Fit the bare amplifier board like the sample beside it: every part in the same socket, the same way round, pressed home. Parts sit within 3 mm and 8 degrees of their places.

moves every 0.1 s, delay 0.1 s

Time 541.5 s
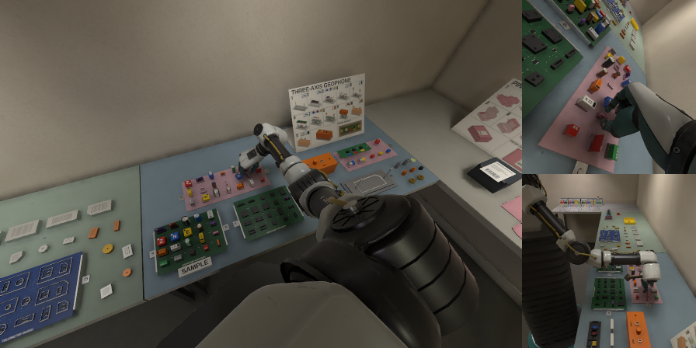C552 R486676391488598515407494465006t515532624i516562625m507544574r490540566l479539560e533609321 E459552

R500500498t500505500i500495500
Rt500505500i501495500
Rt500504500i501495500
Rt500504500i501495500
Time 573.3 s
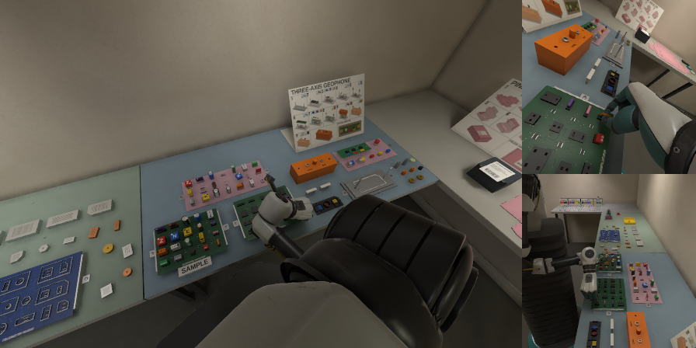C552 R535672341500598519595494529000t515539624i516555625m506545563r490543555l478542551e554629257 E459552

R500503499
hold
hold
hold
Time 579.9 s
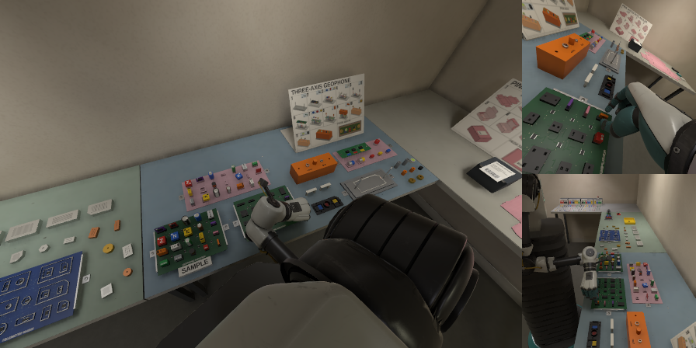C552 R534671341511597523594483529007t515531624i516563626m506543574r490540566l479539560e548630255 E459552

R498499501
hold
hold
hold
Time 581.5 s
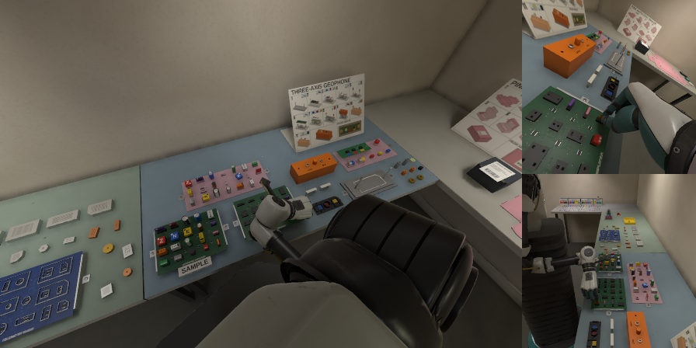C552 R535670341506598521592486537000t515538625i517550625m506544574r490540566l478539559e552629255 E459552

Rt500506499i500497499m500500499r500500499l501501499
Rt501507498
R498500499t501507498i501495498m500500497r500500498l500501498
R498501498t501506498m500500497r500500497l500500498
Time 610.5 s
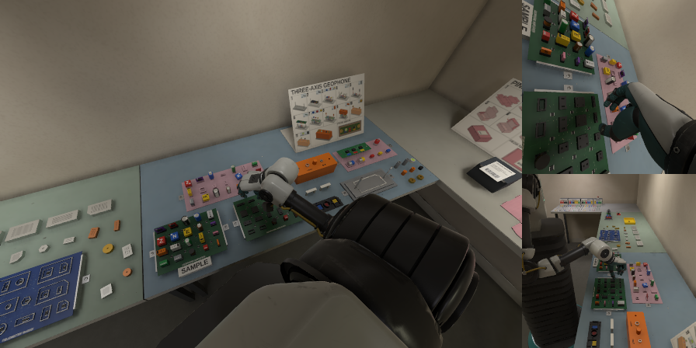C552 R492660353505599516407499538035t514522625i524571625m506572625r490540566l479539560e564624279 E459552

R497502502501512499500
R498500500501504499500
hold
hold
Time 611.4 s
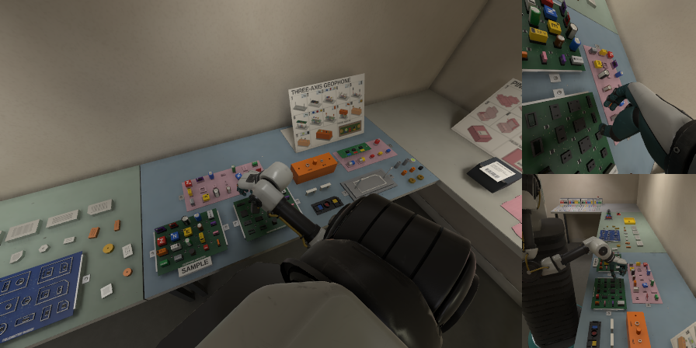C552 R492661354508598516412500548035t514522625i524571625m506572625r490540566l479539560e559626276 E459552

R505499502 B503507500
R507498503 B503509500
R509499503 B504510500
R510499503 B504511500
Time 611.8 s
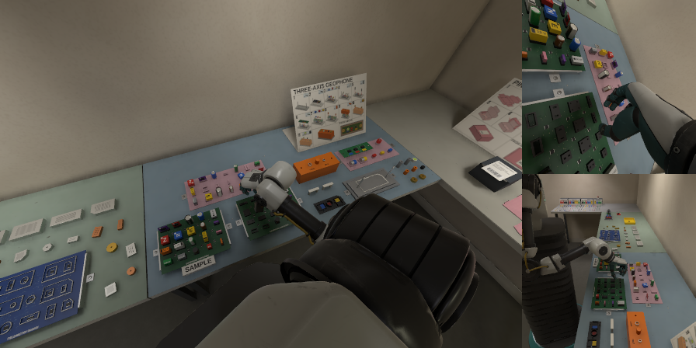C552 R495661355508598516412500548035t514522625i524571625m506572625r490540566l479539560e566623278 E459552

R511499504 B505512500
R512499505 B505513500
R513499505 B506514500
R513499505 B506515500
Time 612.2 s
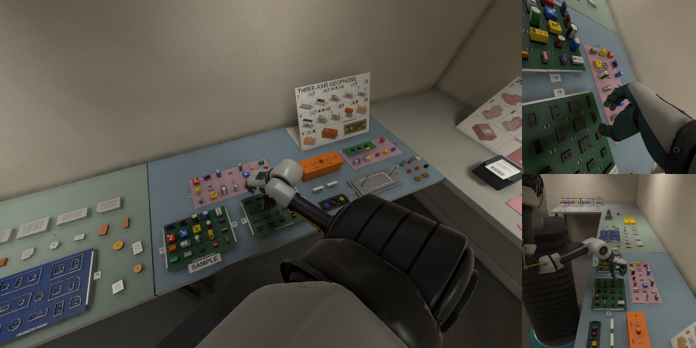C552 R501661357508598516412500547035t514522625i524571625m506572625r490540566l479539560e574617283 E459552

R514499505 B506515499
R513499505 B506515499
R514499505 B506515500
R514499505 B505515500
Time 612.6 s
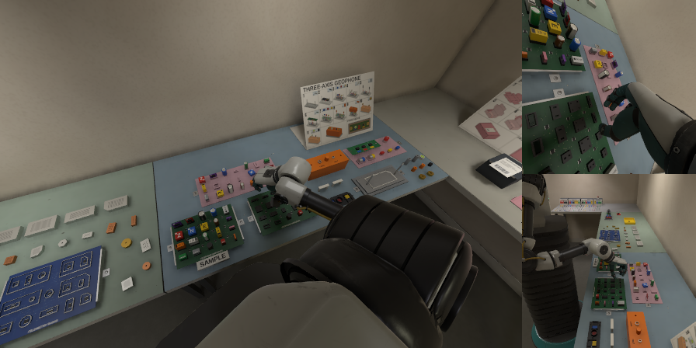C552 R507661359508598516412500547035t514522625i524571625m506572625r490540566l479539560e584608288 E459552

R513499505 B505514500
R513499505 B506514500
R512499505 B506513500
R510499504 B505512500
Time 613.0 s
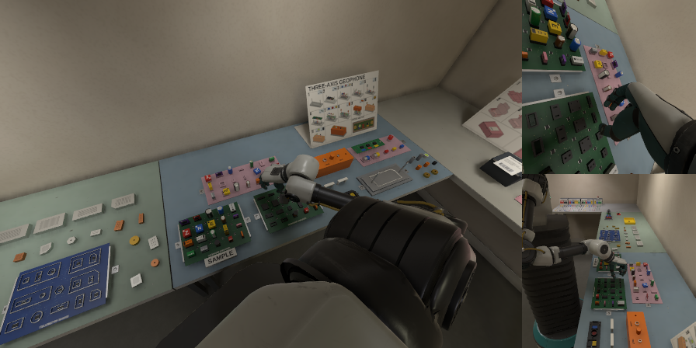C552 R513661361508598516412500547035t514522625i524571625m506572625r490540566l479539560e591598293 E459552

R510499503 B504511500
R509499503 B504510500
R508499503 B503509500
R506499502 B503507500
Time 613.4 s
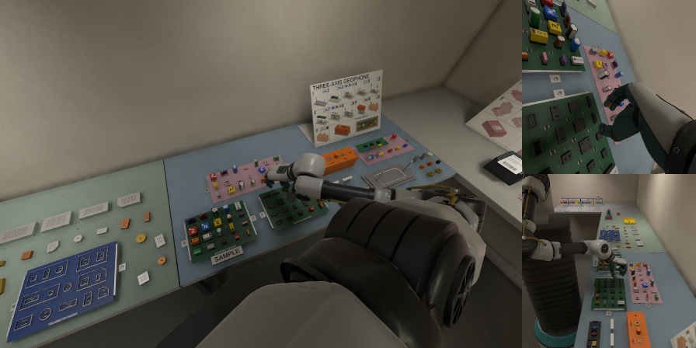C552 R518661363508598516412500547035t514522625i524571625m506572625r490540566l479539560e595589297 E459552

R505499501 B502506500
R503499501 B501504500
R501499501 B501502500
hold
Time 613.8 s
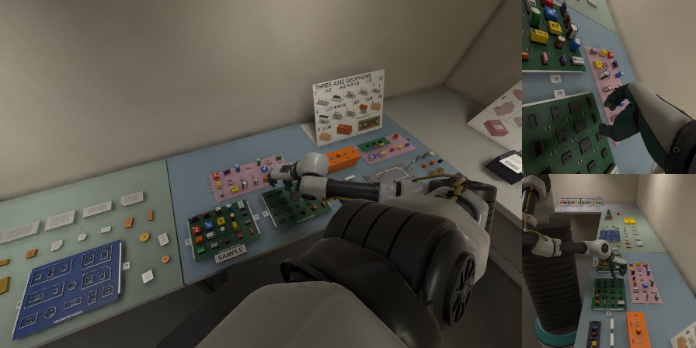C552 R520661363508598516412500547035t514522625i524571625m506572625r490540566l479539560e597586299 E459552

hold
hold
hold
R491499502499513500500
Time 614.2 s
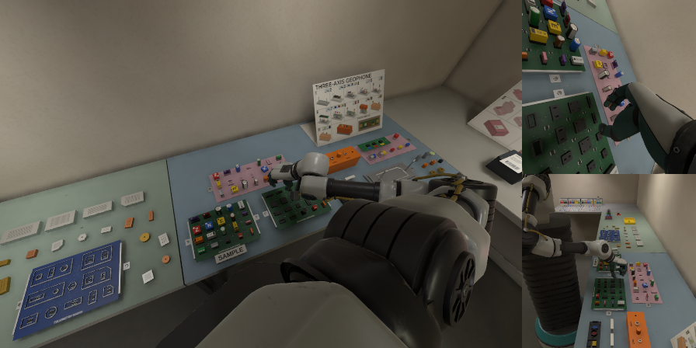C552 R520661363508598516412500547035t514522625i524571625m506572625r490540566l479539560e597585299 E459552

R484499505499526501500
R479499506499532502500
R478500507499535502500
R477500508499537503500
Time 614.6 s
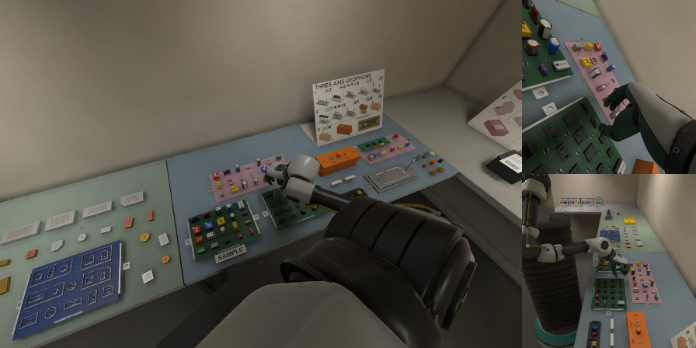C552 R514661366511599510436499577035t514522625i524571625m506572625r490540566l479539560e578615285 E459552

R475501509499541503500
R473501509499545503500
R471501509500549503500
R470501509501551503500
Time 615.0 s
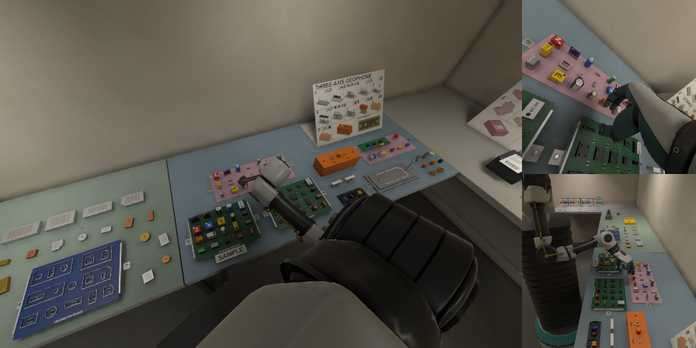C552 R504662369509600502494499600035t514522625i524571625m506572625r490540566l479539560e541631280 E459552

R470502509502551503500
R470503509503552502500
R472504509503550502500
R473505508503547502500
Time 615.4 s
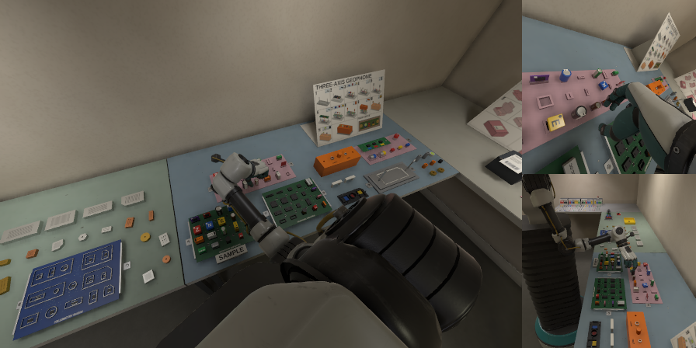C552 R492664373504600499565498576035t514522625i524571625m506572625r490540566l479539560e512627288 E459552

R480507506503536501500
R487508503502524500500
R494505501501513500500
hold
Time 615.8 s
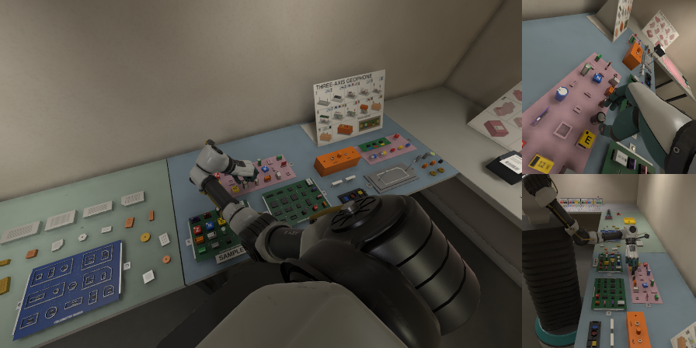C552 R484667376503600501592497539035t514522625i524571625m506572625r490540566l479539560e501620296 E459552

R500499498
hold
hold
hold
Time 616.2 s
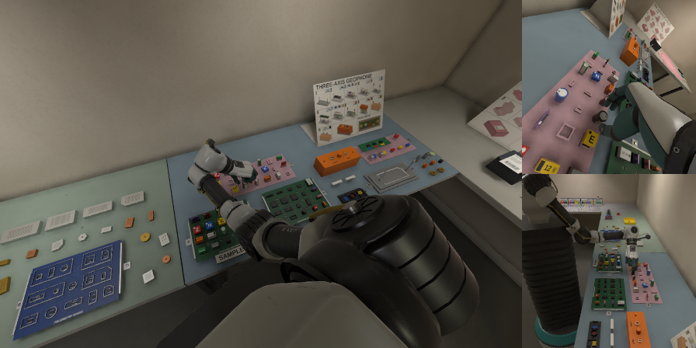C552 R484668376503600501593497536035t514522625i524571625m506572625r490540566l479539560e500619297 E459552

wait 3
R501506499500498501500
R501513499500497501500
R501513498500498500500
R501508498t500506500i500496500m501495500
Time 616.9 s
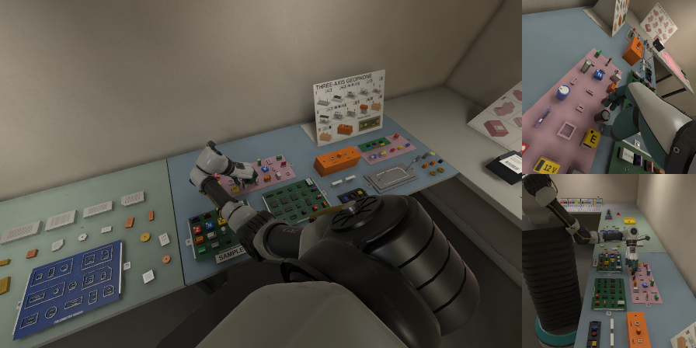C552 R484671376502600501592498538035t514522625i524571625m506572625r490540566l479539560e501619297 E459552

R500503499
R500500499t500506500m500495500
Rt500505500i500496500m500495500
Rt500505500m500495500
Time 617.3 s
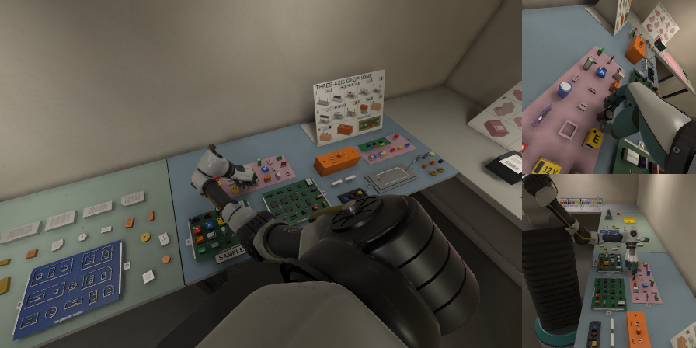C552 R484674376502600501592498539024t515528625i524567625m506567625r490540566l479539560e501620297 E459552

Rt500505500i500496501m500495500
Rt500500499i500496500m500500499
Rt501505499i500499500m500498499
Rt501510497i499499499m500496498r500500498l500501498
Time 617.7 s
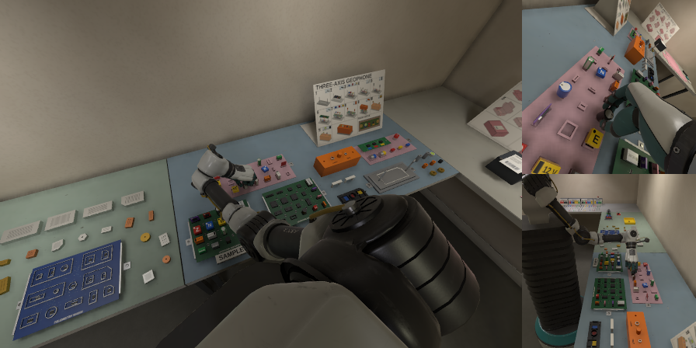C552 R484674376502600501592498539020t515529625i524564626m507565625r490540566l479539560e501620297 E459552

Rt501511497i499499499r500500497l501500497
Rt501509498i499497499r500500497l501500497
Ri499495499m499495499r500500497l501500497
R500496499t500508498m499494498r500500497
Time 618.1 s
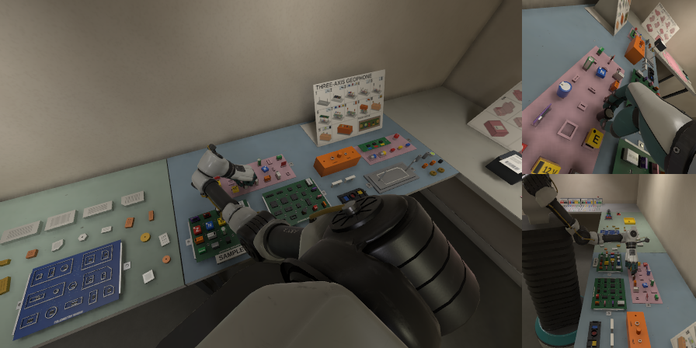C552 R484674376502600501592498539019t515531624i524565625m507565625r490540563l479539557e501620297 E459552

R500492499r500500497l500500498
R501487499500498500500i500496499r500500497l500500498
R510480498500490500500
R522475496500481500500r500501497l500501498
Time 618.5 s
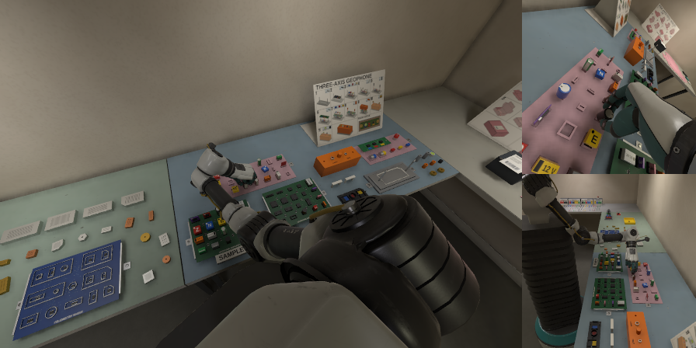C552 R485670376502600501591498542018t515531625i524565625m506564625r490540560l479539554e504621295 E459552

R533478495501472500500
R540484495501465500500t500511497i499495498
R544489495500460500500m500494498r499501499l500501499
R546491495500457500500t500512496
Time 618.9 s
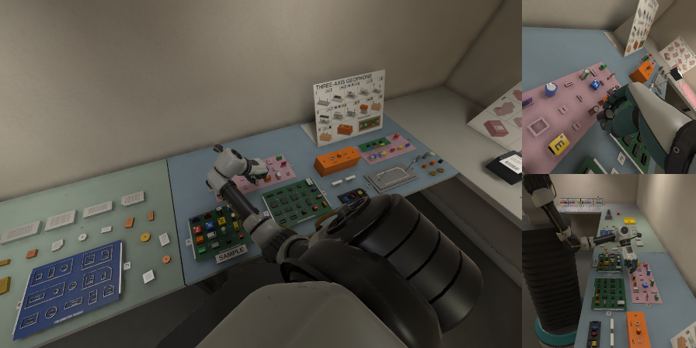C552 R500663374501600502563498577018t515531625i524564625m506564625r490541557l479540552e529630285 E459552

R542493495501460500500r500501499l500501499
R536495495501465500500t501512497r500501499
R531497496500469500500
R529501496500472500500
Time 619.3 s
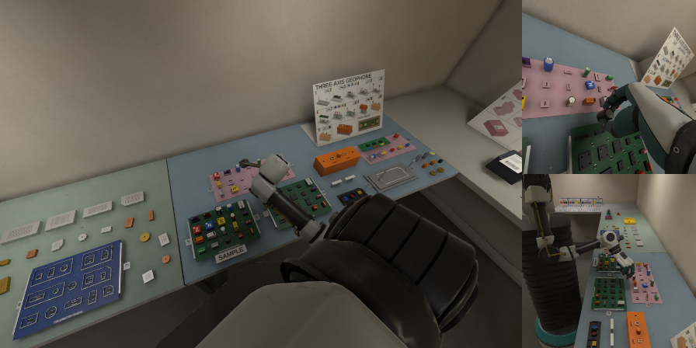C552 R517661373500600503511497599018t515531624i524565625m506564625r490542556l478541551e569621285 E459552

R529504496500473500500
R528506497500474500500
R521511498500479500500
R512517499500488501500
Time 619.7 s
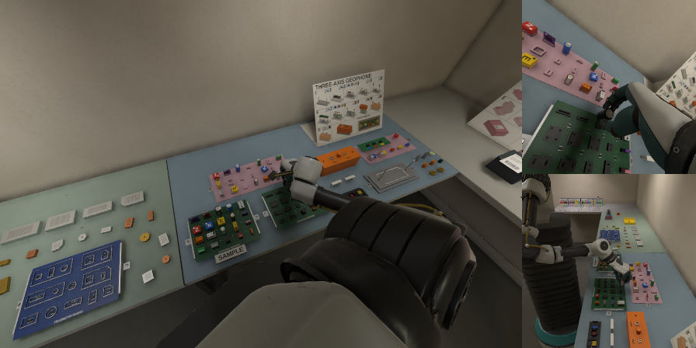C552 R529663371500600503471497596018t515531625i524565625m506564625r490542556l478541551e594594293 E459552

R505513500500494501500
R501504500
hold
hold
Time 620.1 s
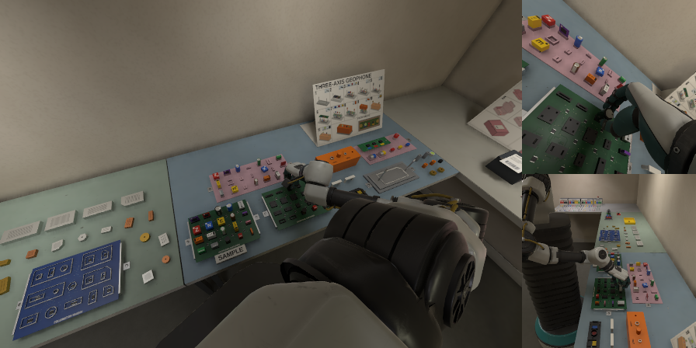C552 R532668371498600503463497593018t515531625i524565625m506564625r490542556l478541551e595594292 E459552

hold
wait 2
R498499501
hold
R499499500
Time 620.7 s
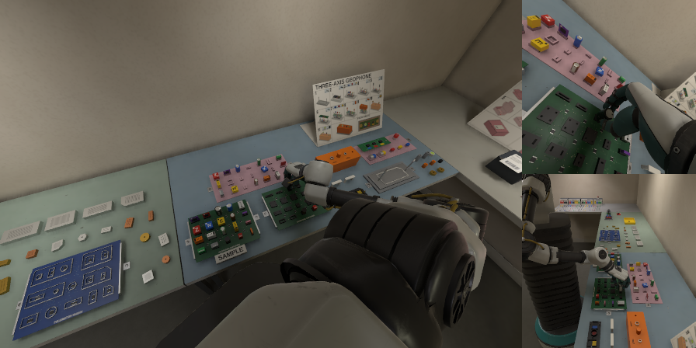C552 R531668371498600503463497593018t515531625i524565625m506564625r490542556l478541551e594595292 E459552

Rt500511497r500501499
hold
R499499499500499500500
R500500499500496500500
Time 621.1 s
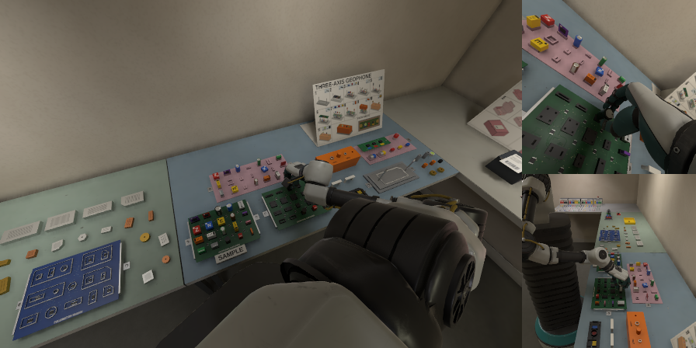C552 R532668371498600503463497593018t514531625i524565625m506564625r490543556l478542551e595594292 E459552

R500500500500495500500
R500500500500497500500
R499501500
R499504499
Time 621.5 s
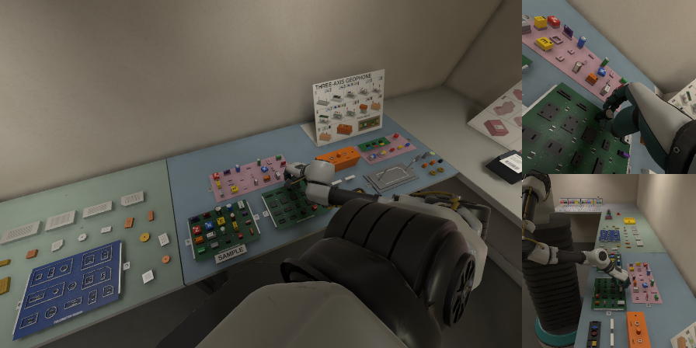C552 R532669371498600503458497591018t514531625i524565625m506564625r490543556l478542551e595593292 E459552

R499504499
hold
R500502500
hold
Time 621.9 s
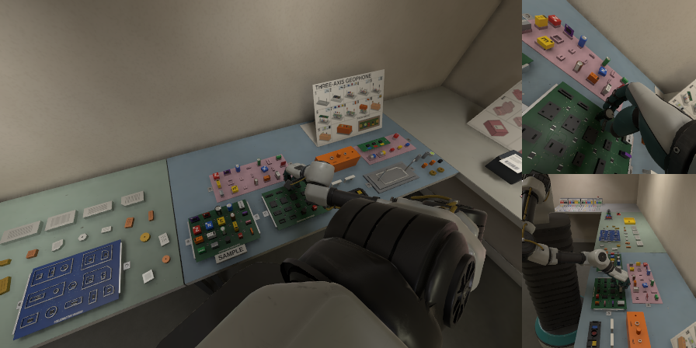C552 R532670371498600503458496591018t514531624i524564625m506564625r490543556l478542551e594595292 E459552

hold
R500504500t500515495i499493498m500493497r500500501
R499507499t501524491i498488497m500488496l500500501
R500509499t503531487i498485495m500485494
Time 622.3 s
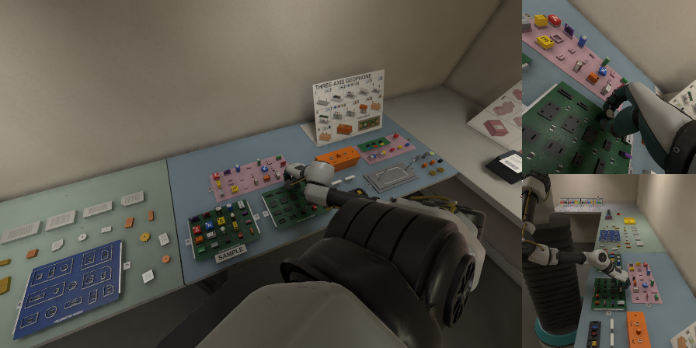C551 R532670371498600503458496591017t514532624i523564625m506563625r490543556l478542551e594596291 E459552

R502510500t503531487
R503511500i498485495r500500499l500500499
R503512500499500499500t505531486i498486495m499485493
hold
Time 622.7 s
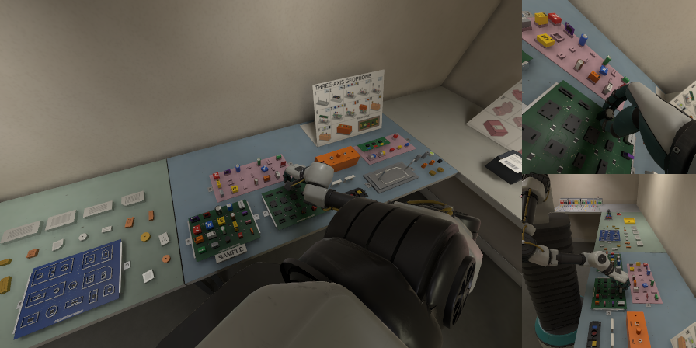C551 R532672372498600504457496590016t515532624i524563625m507563625r490543556l478542551e593598291 E459552

hold
hold
R501504500
R500500499t503524491i498490497m499489496
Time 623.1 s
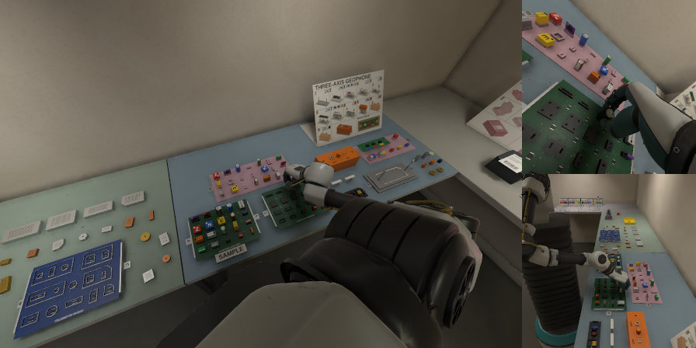C551 R532672372498600503457496590016t515532624i524563624m507563624r490543556l478542551e593598291 E459552

R500499500t501508498i499496499m500496499
Rt500499500i500501500m500501500
R500500499t500497500i500503500m500503500
Rt500497500i500504500m500504500
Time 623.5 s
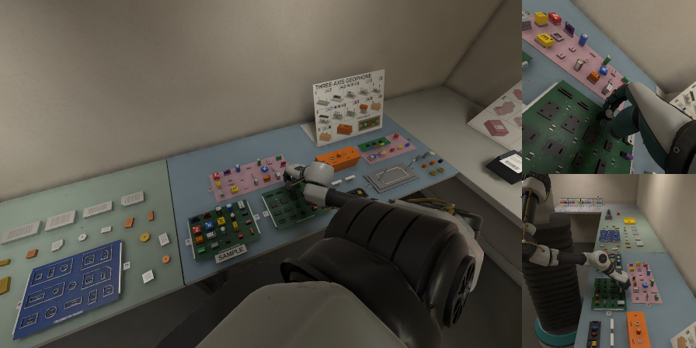C552 R532671371498600503458497591021t515529624i524565625m506565625r490543556l478542551e593597291 E459552

hold
Rt500499500
Rt500498500r500500501
R498496500i500499500r500497503l500499501
R497485500t500498500m500501500r500498506l501498505
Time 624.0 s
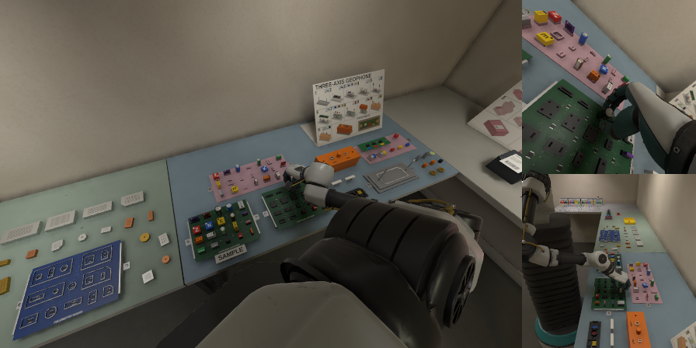C552 R532672371498600503458497591026t515527624i524568625m507567625r490543556l478541551e593597291 E459552

R493472500t500495500i500504500m500505500r500499504l501499504
R476467500500501500500r500500503l501499503
R460468500500502500500i500504501r500500502l501499505
R455479500500502500500m500501501
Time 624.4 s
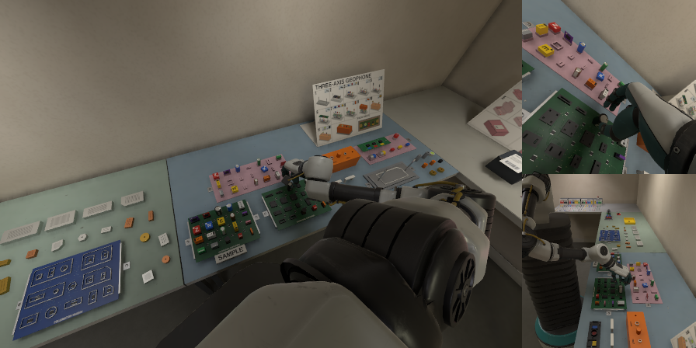C552 R525661371499600503459497591034t515522624i524571625m507572625r490541562l479539555e593594295 E459552

R456490500500502500500r500500502l500500503
R456496500r500500502
R453500500500502499500r500500502
R450504500500502499500r500500502
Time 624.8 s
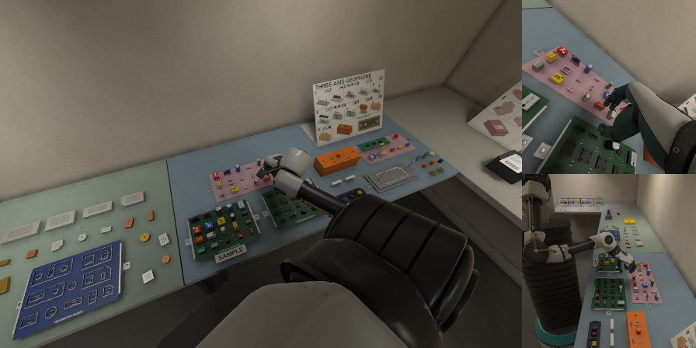C552 R507657371498600503461497592036t515522624i524572626m507572626r490540564l479539559e567621288 E459552

R445510500500502500500
R443514500500502500500
R447519499500502500500
R456524499500502500500
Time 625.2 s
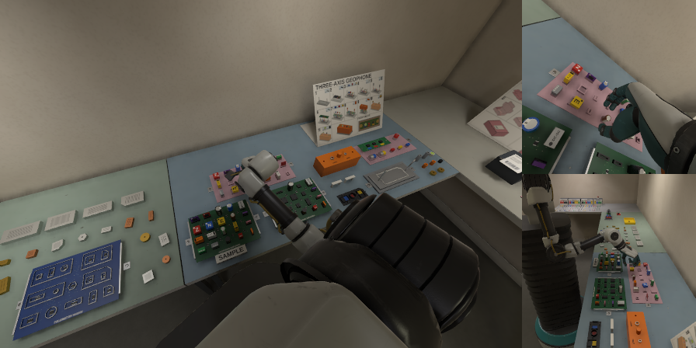C552 R484662372499600502464498593036t515522624i524572626m507572626r490540566l479539559e533631282 E459552

R472525499
R487522499501501500500
R497514499
hold
